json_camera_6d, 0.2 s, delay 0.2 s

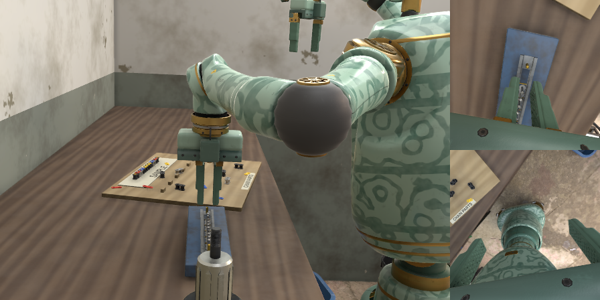R 210 -271 1316, -4 97 23, 59 -16 79, 110. L -30 85 898, -4 97 24, 100 3 3, 16. Camera 1205, 5 -97 -23
{"right": {"position": [0.210, -0.271, 1.316], "rotation": [-0.806, -0.173, 0.566, 0.590, -0.162, 0.791], "gripper": 0.110}, "left": {"position": [-0.030, 0.085, 0.898], "rotation": [-0.020, -0.241, 0.970, 0.999, 0.035, 0.029], "gripper": 0.016}}

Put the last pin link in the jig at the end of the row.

{"right": {"position": [0.210, -0.271, 1.317], "rotation": [-0.806, -0.172, 0.567, 0.591, -0.162, 0.790], "gripper": 0.110}, "left": {"position": [-0.036, 0.062, 0.988], "rotation": [0.116, -0.232, 0.966, 0.992, 0.068, -0.103], "gripper": 0.016}}
